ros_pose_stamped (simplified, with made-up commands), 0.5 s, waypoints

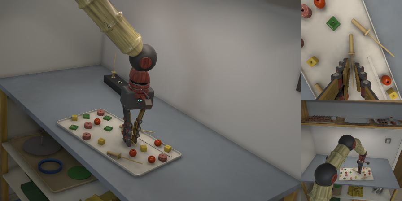R 667 -96 23, 0 6 -100, 100 0 0, 12. Base. Camera 134 -1196 691, 43 81 -40, 90 -42 12
pose: {position: {x: 0.6669, y: -0.0960, z: 0.0233}, orientation: {x: -0.708, y: -0.706, z: -0.020, w: 0.023}}
gripper: {position: 0.0118}
base: {forward: 0.0000, left: 0.0000, turn_left: 0.000}

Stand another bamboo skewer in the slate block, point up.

pose: {position: {x: 0.6666, y: -0.0960, z: 0.0227}, orientation: {x: -0.708, y: -0.706, z: -0.020, w: 0.023}}
gripper: {position: 0.0001}
base: {forward: -0.0001, left: 0.0001, turn_left: 0.000}
